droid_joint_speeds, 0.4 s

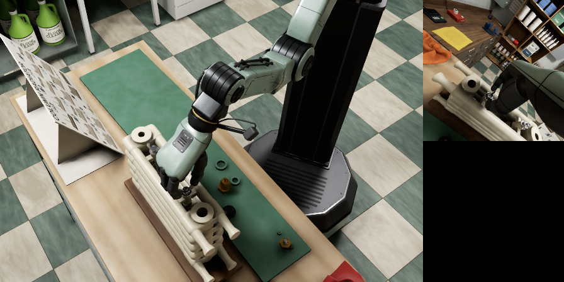R joints 14 36 88 -8 -87 10, 755 -179 263, 0 -1 -100, 90 -44 0, 16, tips 18 31 149, 20 80 151, 8 53 90, -13 48 80. Torso joints 792. Base. Camera 1227 77 1126, -56 -23 -79, -38 93 0

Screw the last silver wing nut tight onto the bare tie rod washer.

[0.00, 0.00, 0.01, 0.00, -0.01, 0.00, 1.00, 0.010, 0.082, -0.036, 0.015, -0.075, -0.038, 0.000, -0.001, -0.016, 0.000, 0.000, -0.015, 0.000, 0.000, 0.000, 0.000]
